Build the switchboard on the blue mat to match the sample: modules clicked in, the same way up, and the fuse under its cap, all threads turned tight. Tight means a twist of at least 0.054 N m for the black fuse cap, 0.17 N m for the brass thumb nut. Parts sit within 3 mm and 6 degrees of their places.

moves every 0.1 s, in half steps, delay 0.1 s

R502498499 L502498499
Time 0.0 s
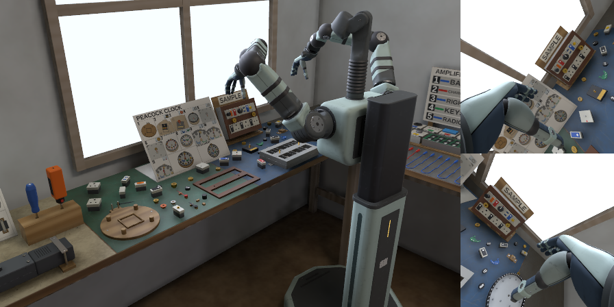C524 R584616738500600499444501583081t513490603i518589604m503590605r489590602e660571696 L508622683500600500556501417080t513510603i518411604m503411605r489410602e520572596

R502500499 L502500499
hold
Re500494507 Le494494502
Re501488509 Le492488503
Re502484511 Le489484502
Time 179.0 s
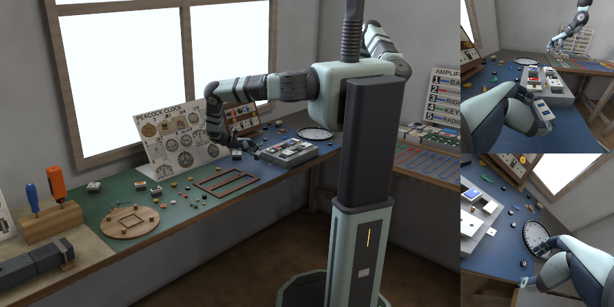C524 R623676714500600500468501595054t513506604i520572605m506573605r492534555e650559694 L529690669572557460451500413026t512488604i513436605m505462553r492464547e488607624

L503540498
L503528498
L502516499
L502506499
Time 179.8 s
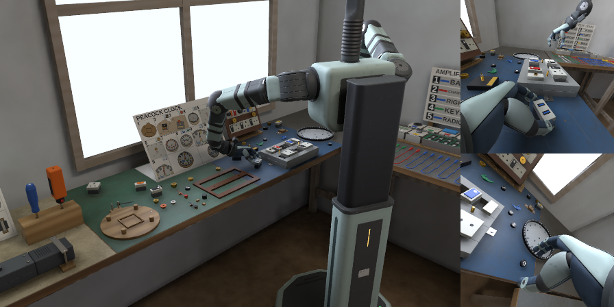C524 R623675714500600500468501595054t513506604i520572605m506573605r492534555e650559694 L529697669572557460451500413026t514488604i513436605m505462553r492464547e490614625

hold
L503502498
hold
L503504498
L503504498500500500500t500484498i502515497
Lt499495499i500505499
Lt499500500i499500500
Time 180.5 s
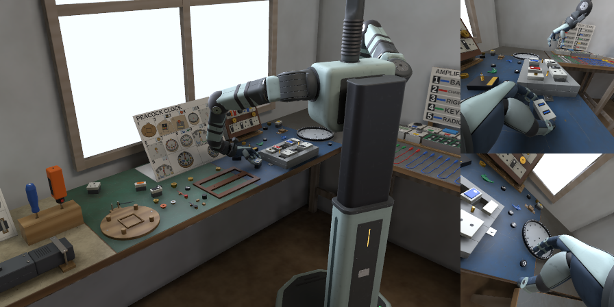C524 R623675714500600500468500595054t513506604i520572605m506573605r492534555e650559694 L529697669572557461451501413027t514488605i514436605m505462553r492464547e490615625

Lt499500500i499499500
Lt499500500
Lt499500500i500499500
Lt499503500i500497500
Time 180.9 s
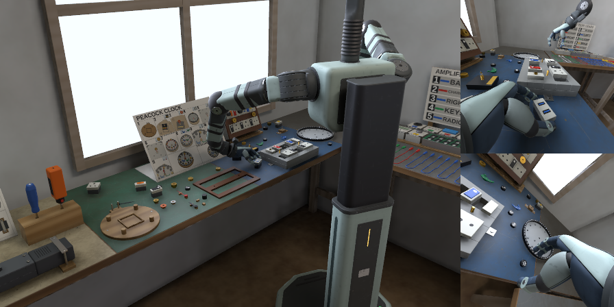C524 R623676714500600500468501595054t513506604i520572605m506573605r492534555e650559694 L529697669572557460451500413029t514490604i513434605m505462553r492464547e491615625

Lt499507500i500492500m500501503r500501502
Lt499507500i500492500m500500505r500501504
Lt500504500m500500505r500501505
Lt500501500i500498500m500500505r500501505
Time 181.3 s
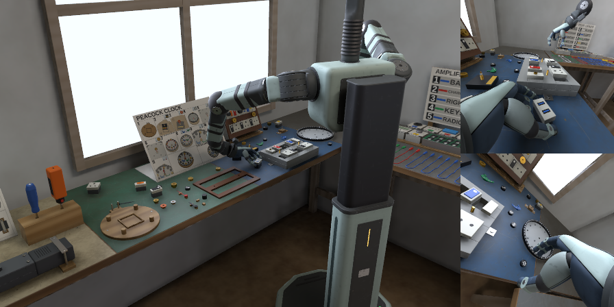C524 R623675714500600500468501595054t513506604i520572605m506573605r492534555e650559694 L529697669572557460451500413040t513497605i513426605m505462557r492466551e491615625

Lm500501504r500501504
L502496499t500499500m500501504
L502490499
L502480499r500500501
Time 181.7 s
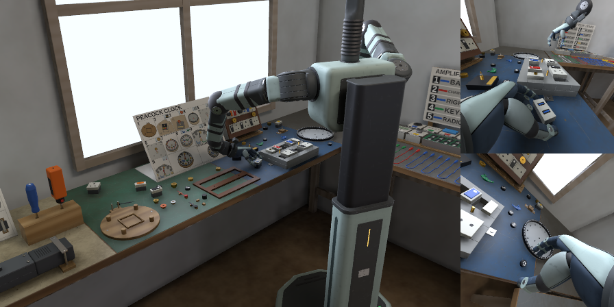C524 R623676714500600500468501595054t513506604i520572605m506573605r492534555e650559694 L529697669572557460451501413039t513496605i513425605m505464562r492467555e490614625

L503466498501500502500
L502456496503500505500
L503456498509500516500
L504464499515500529500e484424491
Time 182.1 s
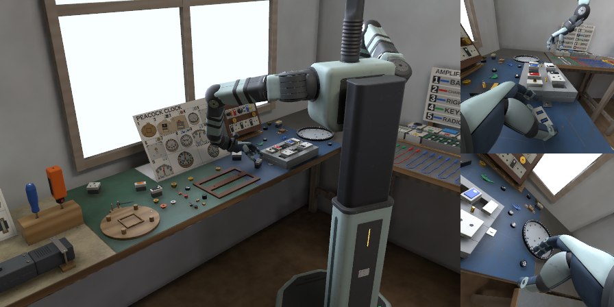C524 R623676714500600500468501595054t513506604i520572605m506573605r492534555e650559694 L529689669569562462451501413039t513496605i513425605m505464562r492467555e487604624

L506474498524500542500
L508484494529500553500
L507488493533500558500
L508488494533500558500
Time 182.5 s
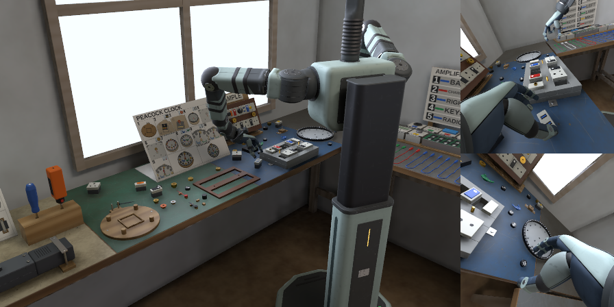C524 R623676714500600500468501595054t513506604i520572605m506573605r492534555e650559694 L529686669541588478452501413039t513496605i513425605m505464562r492467555e485587621

L508490494530500557500
L507492495527500554500
L506494498523500540500
L505496497515500526500
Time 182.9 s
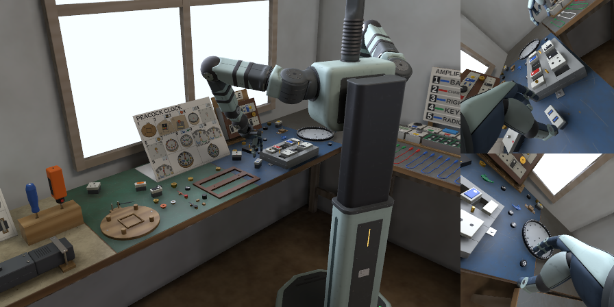C524 R623676714500600500468501595054t513506604i520572605m506573605r492534555e650559694 L529685669506600497451500413039t513496605i513425605m505464562r492467555e485580619

L502498499507500514500
hold
hold
hold
hold
